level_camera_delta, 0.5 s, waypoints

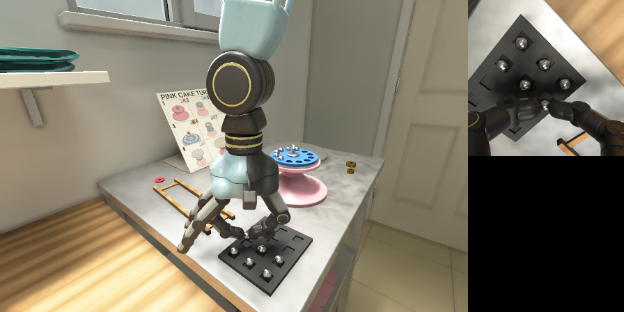R 11 290 330, 0 100 1, -100 0 2, 8, tips 0 -18 158, 30 113 166, 0 13 160, -30 114 164. Base. Camera 315, -2 35 93, 100 4 0

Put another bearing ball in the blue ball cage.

R550420560500500499492t500502499i500498502m500498499r500497503 B500500500
